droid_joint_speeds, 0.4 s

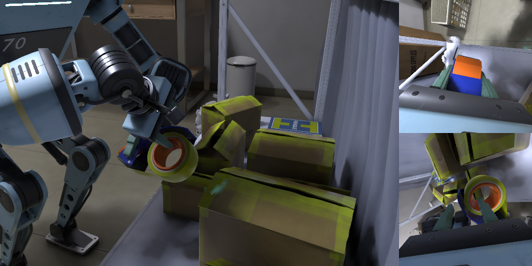R joints 95 29 -61 96 85 -64 -127, 559 -5 630, 1 71 -70, -1 -70 -71, 56. L joints 68 22 -47 108 62 -71 54, 469 -18 549, 1 -71 -71, -1 71 -71, 58. Torso joints 165. Base. Camera 917 -535 899, -44 80 -40, 88 48 0

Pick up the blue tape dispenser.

[0.07, 0.16, 0.06, 0.09, 0.17, -0.07, -0.04, 0.49, -0.12, 0.44, 0.27, 0.21, 0.37, -0.04, -0.21, 0.56, 0.001, 0.000, 0.000, 0.000]
